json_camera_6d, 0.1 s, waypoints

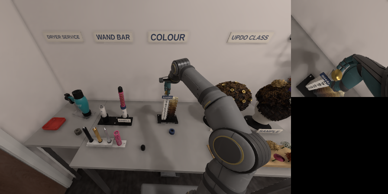R 135 -31 605, 1 83 56, -2 -56 83, 38, tips 12 14 104, 18 64 105, 3 65 105. Base. Camera 576, 0 -82 -58
{"arm": {"position": [0.135, -0.031, 0.605], "rotation": [-1.000, 0.018, -0.014, -0.022, -0.563, 0.826], "gripper": 0.038, "thumb": [0.012, 0.014, 0.104], "index": [0.018, 0.064, 0.105], "middle": [0.003, 0.065, 0.105]}, "base": [0.000, 0.000, 0.000]}

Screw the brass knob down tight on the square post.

{"arm": {"position": [0.136, -0.034, 0.605], "rotation": [-0.899, 0.251, -0.358, -0.438, -0.521, 0.733], "gripper": 0.038, "thumb": [0.012, 0.014, 0.104], "index": [0.018, 0.065, 0.105], "middle": [0.003, 0.065, 0.105]}, "base": [0.000, -0.001, 0.000]}
